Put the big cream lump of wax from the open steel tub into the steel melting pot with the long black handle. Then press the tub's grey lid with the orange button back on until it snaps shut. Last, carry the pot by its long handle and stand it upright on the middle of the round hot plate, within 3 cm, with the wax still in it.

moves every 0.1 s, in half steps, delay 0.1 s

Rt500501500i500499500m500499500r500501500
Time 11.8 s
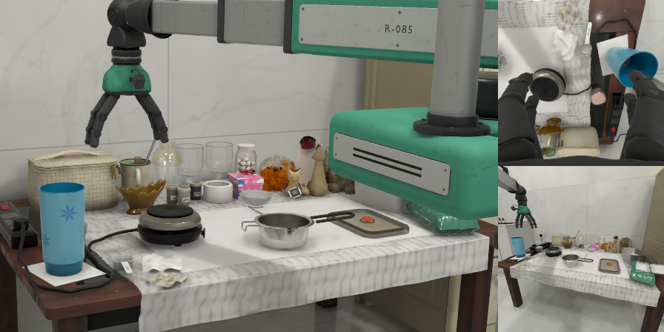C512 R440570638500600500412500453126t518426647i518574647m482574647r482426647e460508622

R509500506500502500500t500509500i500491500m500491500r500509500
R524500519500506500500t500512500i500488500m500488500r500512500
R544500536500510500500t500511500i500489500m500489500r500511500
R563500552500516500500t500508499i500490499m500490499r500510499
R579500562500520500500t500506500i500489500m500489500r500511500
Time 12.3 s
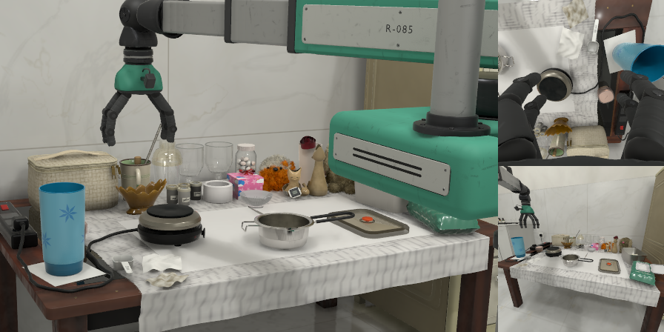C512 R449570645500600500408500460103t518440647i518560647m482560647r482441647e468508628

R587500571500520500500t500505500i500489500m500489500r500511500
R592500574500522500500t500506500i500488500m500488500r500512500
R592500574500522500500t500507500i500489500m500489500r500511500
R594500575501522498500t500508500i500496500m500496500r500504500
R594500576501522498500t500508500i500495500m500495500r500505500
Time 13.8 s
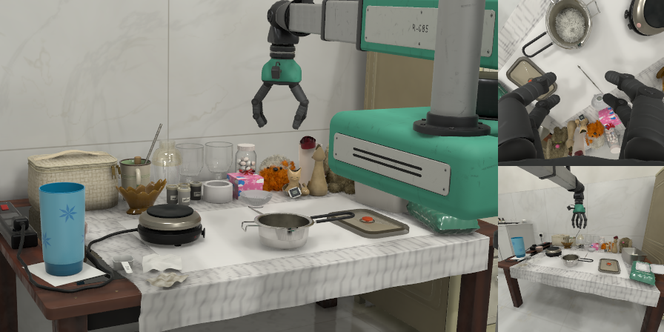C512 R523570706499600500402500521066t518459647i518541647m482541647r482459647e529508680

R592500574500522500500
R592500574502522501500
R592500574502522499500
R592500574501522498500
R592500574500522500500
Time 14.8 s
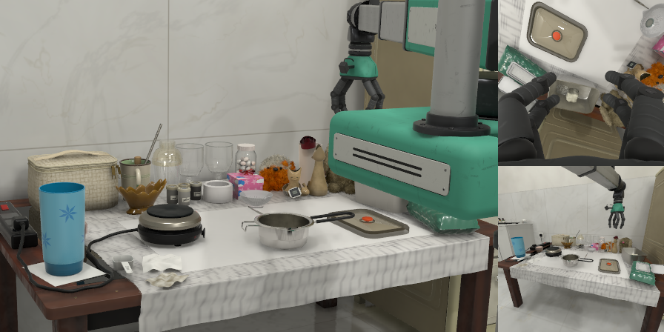C512 R575570748500600500420500560066t518459647i518541647m482541647r482459647e574508721

R592500574501522498500
R592500574501522498500
R585500570500520500500
R573500561502518501500
R557500544502514499500
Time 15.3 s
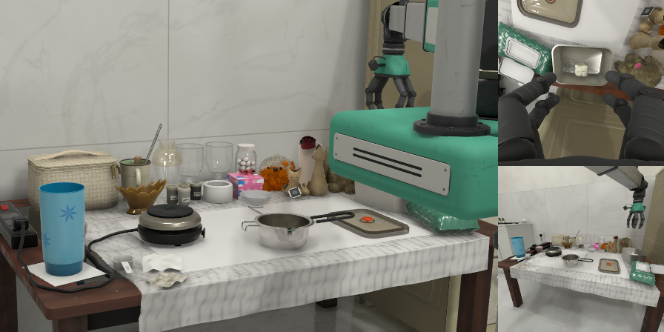C512 R601570770499600500435500576066t518459647i518541647m482541647r482459647e600508745

R537500531501510498500
R522500518
R509500506500502500500
hold
hold
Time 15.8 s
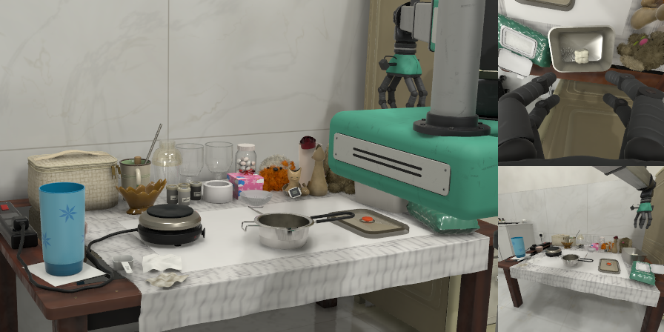C512 R607570774500600500439500580066t518459647i518541647m482541647r482459647e605508750

hold
R500504500
R500514500e500514500
R500526500e500526500
R500538500e500536500
R500548500e500542500
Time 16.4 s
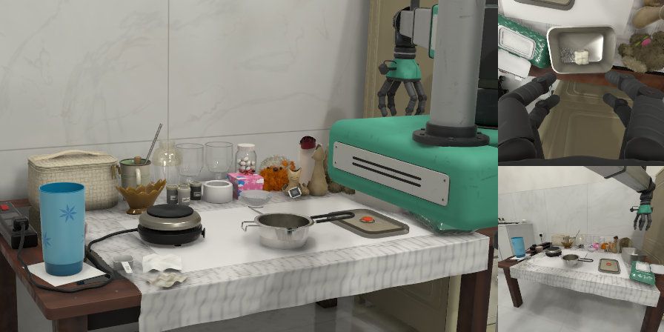C512 R607574774500600500439500579066t518459647i518541647m482541647r482459647e605511749

R500558500e500544500
R500556500e500544500
R500558500e500542500
R500556500e500542500
R500556500e500542500
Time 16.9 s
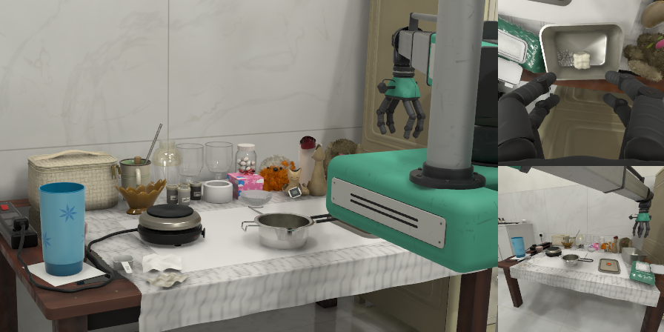C512 R607588774500600500439500579066t518459647i518541647m482541647r482459647e605526749

R500558500e500542500
R500558500e500542500
R500556500e500542500
R500556500e500542500
R500556500e500542500
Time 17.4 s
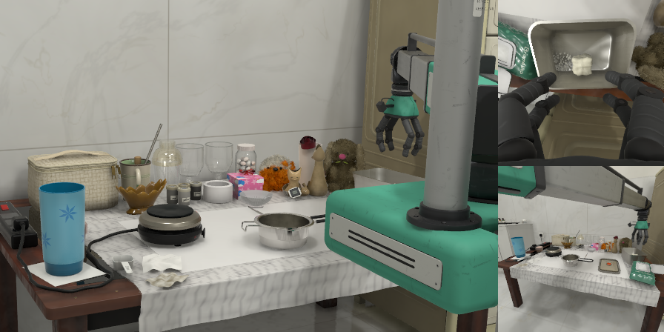C512 R607599774500600500439500579066t518459647i518541647m482541647r482459647e605536749

R500552500e500542500
R500542500e500542500
R500526500e500526500
hold
hold
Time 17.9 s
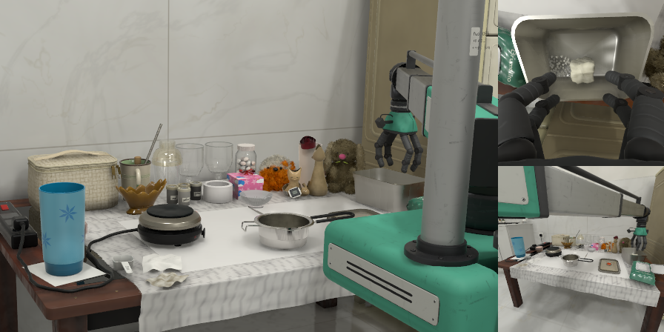C512 R607609774500600500439500579066t518459647i518541647m482541647r482459647e605547749

hold
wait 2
R500506500e500506500
R500522500e500522500
R500540500e500536500
R499550502e500544500
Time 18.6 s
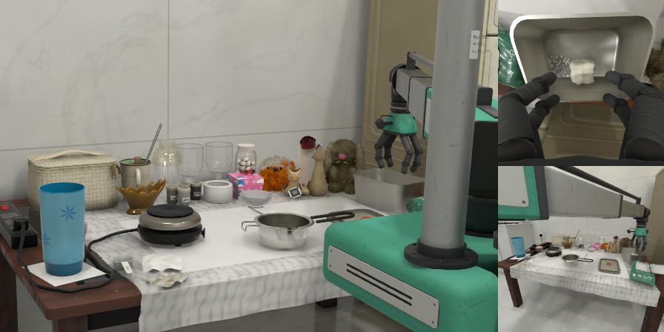C512 R607611774500600500439500579066t518459647i518541647m482541647r482459647e605551749

R500554500e500544500
R498554499e498544499
R498548499e500542500
R500534500e500534500
hold
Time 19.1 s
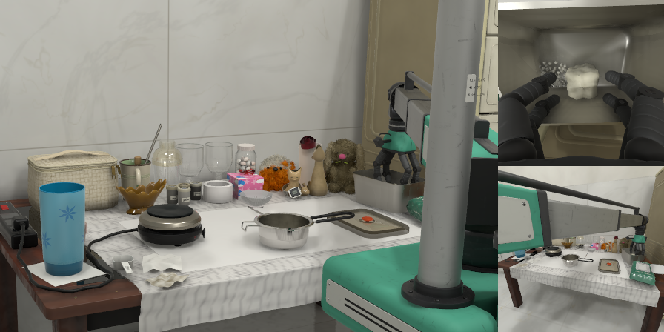C512 R606624774500600500439500579066t518459647i518541647m482541647r482459647e605563749

hold
hold
hold
Rt500503500i500498500m500498500r500502500
Rt500505500i500495500m500495500r500505500
Rt500505500
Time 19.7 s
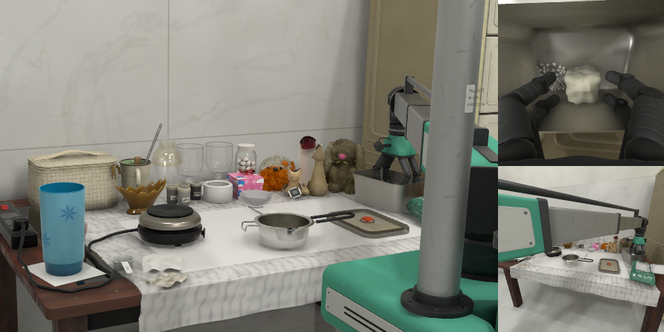C512 R607625774500600500439500579064t518460647i518540647m482540647r482460647e605563749

Rt500505500i500495500m500495500r500505500
Rt500505500i500495500m500495500r500505500
Rt500505500i500495500m500495500r500505500
Rt500505500i500495500m500495500r500505500
Rt500505500i500495500m500495500r500505500
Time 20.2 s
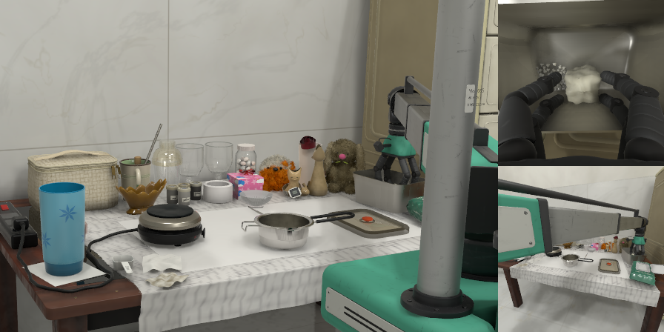C512 R607625774500600500439500579050t518468647i518534647m482534647r482466647e605563749

Rt500505500i500495500m500495500r500505500
Rt500501500i500495500m500494500r500505500
Rt500501500i500499500m500499500r500501500
Rt500506498i500492498m500492498r500508498
Rt500513496i500484495m500484495r500516495
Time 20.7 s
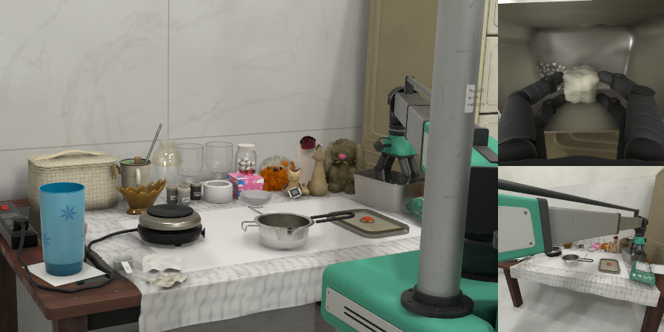C512 R607625774500600500439500579044t518470647i518530647m482530647r482470647e605563749

Rt500516495i500478493m500478493r500522493
hold
hold
Rr500520494
hold
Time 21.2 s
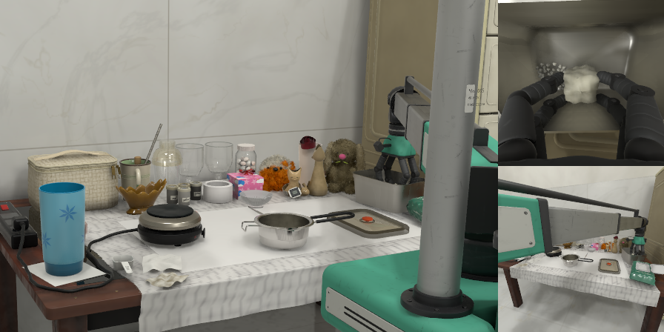C512 R607625774500600500439500579040t518472646i518529646m482529646r482472646e605563749

R500494500
R500482500e500482500
R500466500e500468500
R500452500e500458500
R500442500e500456500
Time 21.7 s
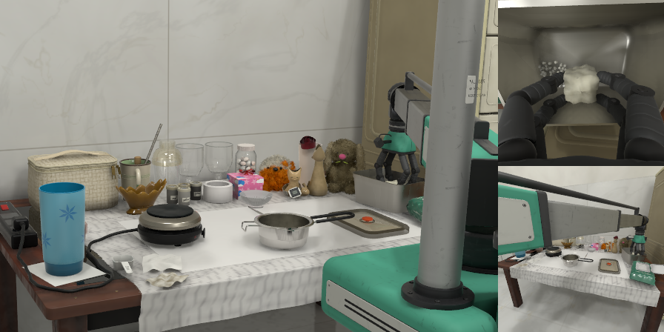C512 R607621774500600500439500579040t518472646i518529646m482529646r482472646e605559749

R500442500e500456500
R500444500e500458500
R500444500e500458500
R500444500e500458500
R500448500e500458500
